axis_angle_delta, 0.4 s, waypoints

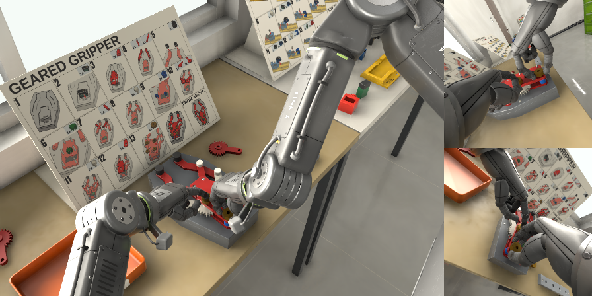R 437 -43 76, -1 -1 -100, 97 -23 -1, 17, tips 14 25 104, 20 54 105, 5 55 105, -8 34 53, -17 33 48. L 495 3 65, -21 -26 -94, -20 95 -22, 0, tips 27 -65 79, 24 -93 102, 4 -33 53, -8 -32 49, -19 -32 46. Base. Camera 200 315 701, 40 -57 -72, -81 -59 1

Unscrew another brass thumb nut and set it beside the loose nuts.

right position: -0.1 -0.1 0.0; rotation: 0.00 0.01 1.00 60.6; gripper: 0.1; thumb: -0.2 0.8 -0.2; index: -0.1 -0.3 -0.1; middle: 0.1 -0.4 -0.1; ring: 0.0 0.0 -0.3; little: 0.0 0.0 -0.3
left position: 0.0 0.0 -0.3; rotation: 0.97 0.20 0.15 0.9; thumb: 0.0 0.0 0.0; index: -0.3 0.8 0.3; middle: 0.0 0.0 0.0; ring: 0.0 0.0 0.0; little: 0.0 0.0 0.1
base: 0.0 0.0 0.0
